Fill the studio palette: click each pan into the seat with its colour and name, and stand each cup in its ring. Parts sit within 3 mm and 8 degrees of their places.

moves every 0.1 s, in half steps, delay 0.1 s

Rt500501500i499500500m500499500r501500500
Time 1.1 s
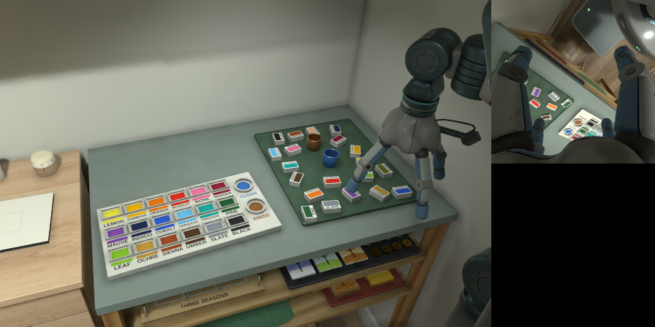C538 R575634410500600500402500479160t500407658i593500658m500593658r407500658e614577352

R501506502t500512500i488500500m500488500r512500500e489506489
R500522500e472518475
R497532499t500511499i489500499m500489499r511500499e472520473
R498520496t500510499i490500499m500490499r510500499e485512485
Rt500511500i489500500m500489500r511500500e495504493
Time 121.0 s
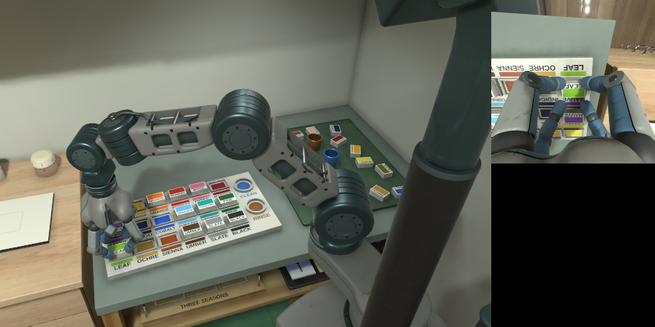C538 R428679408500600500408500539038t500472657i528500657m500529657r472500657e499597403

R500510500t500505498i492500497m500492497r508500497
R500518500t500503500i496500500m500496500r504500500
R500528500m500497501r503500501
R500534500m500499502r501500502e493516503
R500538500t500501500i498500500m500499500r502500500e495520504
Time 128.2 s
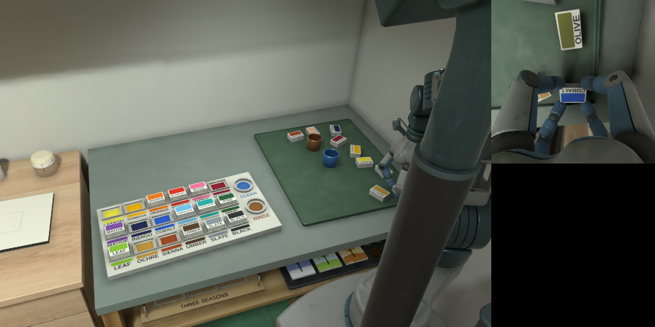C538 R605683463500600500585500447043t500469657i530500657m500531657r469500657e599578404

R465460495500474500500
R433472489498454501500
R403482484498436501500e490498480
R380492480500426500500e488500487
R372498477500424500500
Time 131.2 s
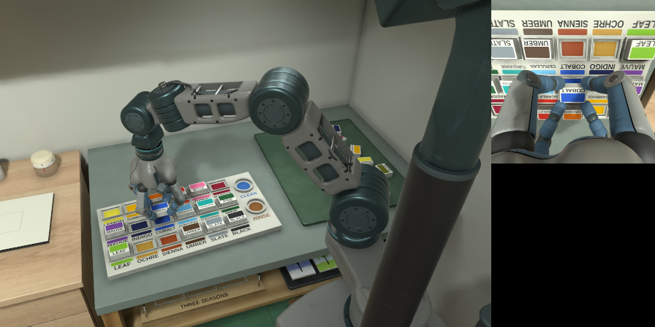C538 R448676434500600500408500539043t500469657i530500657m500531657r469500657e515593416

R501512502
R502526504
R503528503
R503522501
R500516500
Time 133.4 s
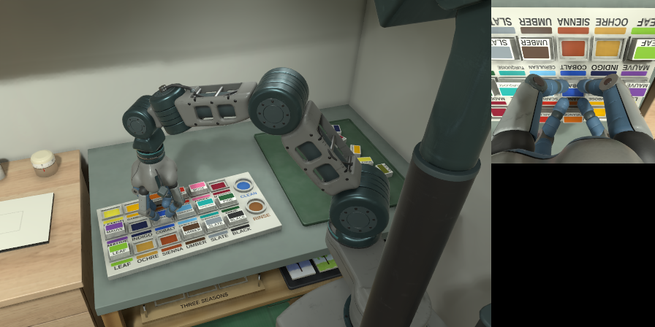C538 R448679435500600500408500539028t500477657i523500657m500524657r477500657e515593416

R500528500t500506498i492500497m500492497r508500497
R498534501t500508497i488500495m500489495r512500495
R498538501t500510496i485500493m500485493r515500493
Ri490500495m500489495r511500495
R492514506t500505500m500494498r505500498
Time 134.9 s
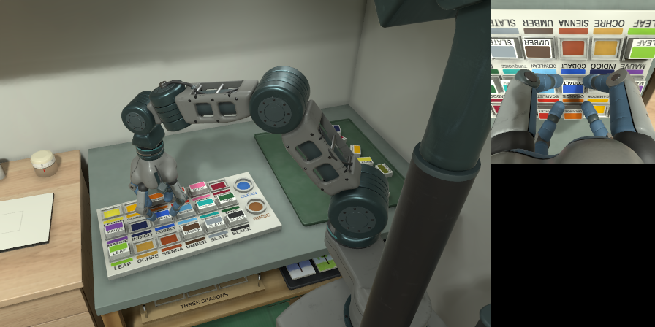C538 R448676435500600500408500539052t500464658i535500657m500535658r465500657e515592416

R500480500
R503464501500502500500
R516460502500506500500
R535464505500510500500
R567474511500518500500
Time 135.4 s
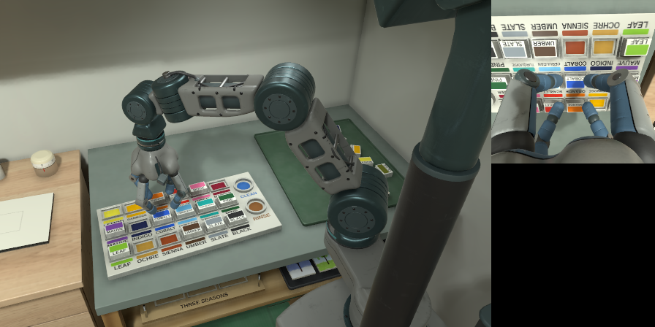C538 R450669435500600500409500541053t500464658i536500657m500536658r464500657e518590415

R598484518499528498500
R619492522499530498500
R628496523500530500500
R633498523500532500500
R633498523499532498500
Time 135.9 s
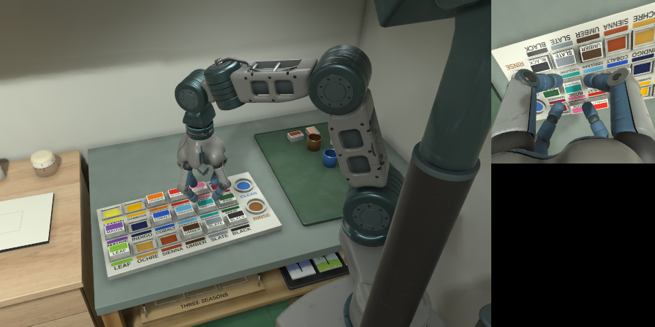C538 R479666440499600501422499563053t500464658i536500657m500536658r464500657e541582415

R633500523499530498500
R633500523499530498500e603490484
R633500523497530499500
R633500523497532499500
R630502522499532498500
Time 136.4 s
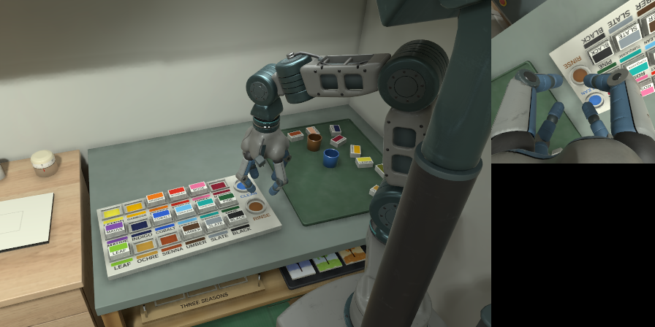C538 R514666447499600500443500582053t500464658i536500657m500536658r464500657e569578410

R633504523499532498500
R634508525500530500500
R631512524499530498500
R630516522499530498500
R631520524501532497500
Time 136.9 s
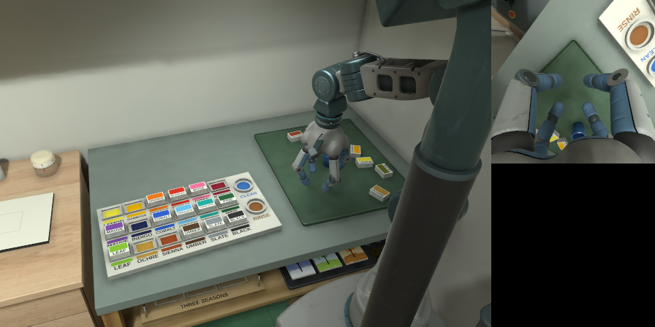C538 R550668454500600500469500595053t500464658i536500657m500536658r464500657e589577400

R633522523501532497500
R630524522500530500500
R614524520500530500500
R594522518501530497500
R564518513501524497500
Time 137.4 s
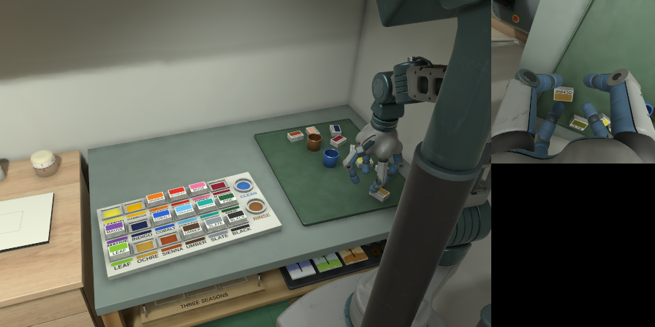C538 R583674460499600500498500600053t500464658i536500657m500536658r464500657e596577397

R540514507501514497500
R519506505502506499500
R505502502
hold
hold
R496518502499500498500
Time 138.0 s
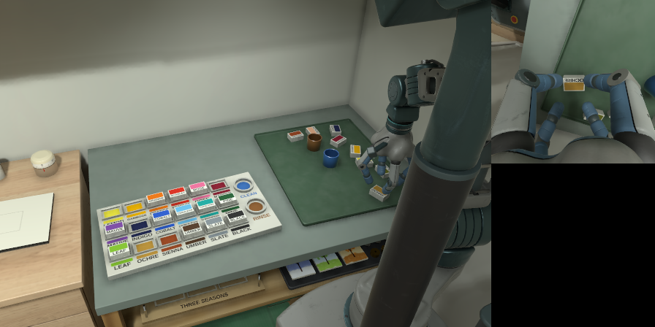C538 R590677461500600501507499600053t500464658i536500657m500536658r464500657e598577398

R496534502
R496538502e504506524
R497532499
R501524497
R500516500
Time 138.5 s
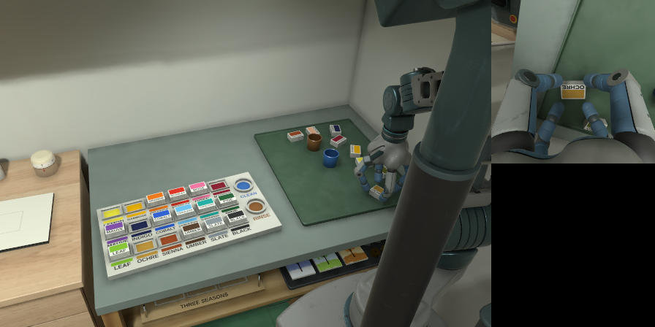C538 R590684461501600500507500600053t500464658i536500657m500536658r464500657e598578403

R500508500
R500504500t500506500i495500500m500495500r505500500
hold
Rt500506500i495500500m500495500r505500500
Rt500502500i499500500m500499500r501500500
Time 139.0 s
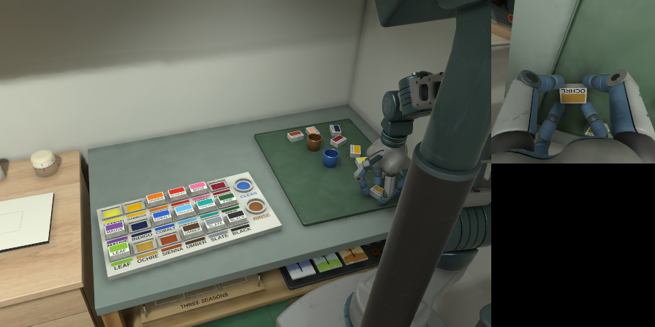C538 R590687462501600500507500600047t500468658i533500658m500533658r466500658e597578404

Rt500506497i493500497m500492497r508500497
Rt500510495i486500494m500485494r515500494
R500496500t500513494i481500492m500480492r520500492
R500478500
R497460499500498500500
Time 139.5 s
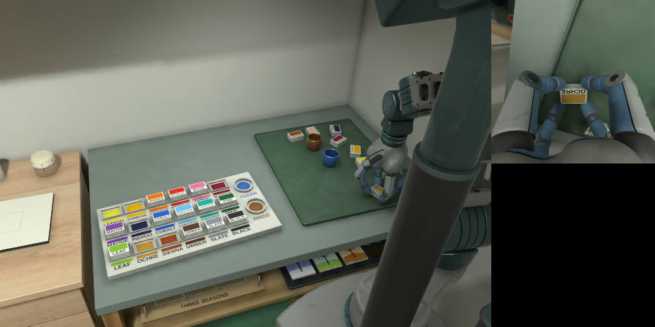C538 R590686462501600500507500600042t500470657i531500656m500531657r468500657e597578404

R485456495498494501500
R466462490498490501500
R434472482500484500500
R408484471500476500500
R386492465500472500500
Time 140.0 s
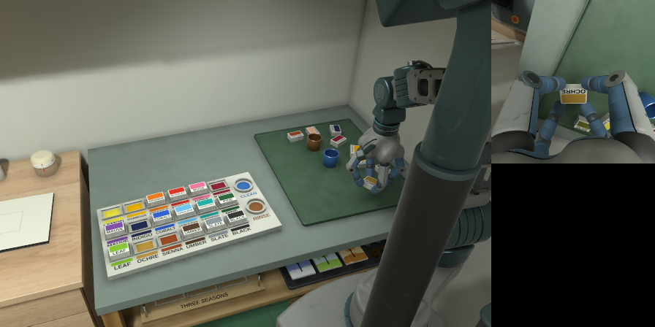C538 R580676458500600500497500600042t500470657i531500656m500531657r468500657e597577397

R376498462498472501500
R374502461498472501500
R374502461498472501500
R374500461500472500500
R374500461500472500500
